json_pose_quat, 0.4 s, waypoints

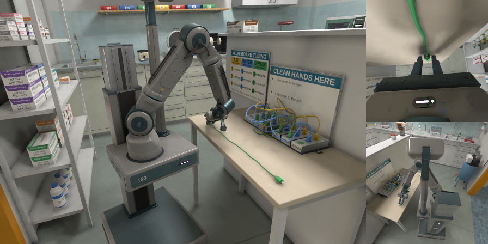R -13 428 725, -74 19 -65, -24 -97 -2, 24. Base. Camera 884 -295 1193, -79 48 -37, 53 84 -5
{"arm": {"position": [-0.013, 0.428, 0.725], "rotation": [0.059, -0.901, 0.106, 0.417], "gripper": 0.024}, "base": [0.000, 0.000, 0.000]}

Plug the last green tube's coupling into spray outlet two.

{"arm": {"position": [-0.013, 0.428, 0.724], "rotation": [0.059, -0.901, 0.107, 0.417], "gripper": 0.000}}
